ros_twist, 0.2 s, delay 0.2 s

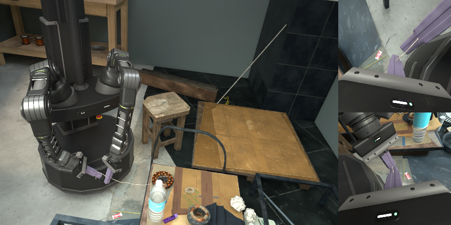R 358 -93 155, 36 68 -65, 88 -47 0, 0. L 371 -55 97, 3 -34 -94, -100 -9 0, 0. Camera 1296 -472 1212, -63 56 -54, 62 78 9

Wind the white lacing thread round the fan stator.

right_twist: {linear: {x: -0.002, y: -0.001, z: -0.001}, angular: {x: 0.00, y: 0.00, z: 0.00}}
right_gripper: {position: 0.043}
left_twist: {linear: {x: 0.000, y: 0.000, z: 0.000}, angular: {x: 0.00, y: 0.00, z: 0.00}}
left_gripper: {position: 0.000}
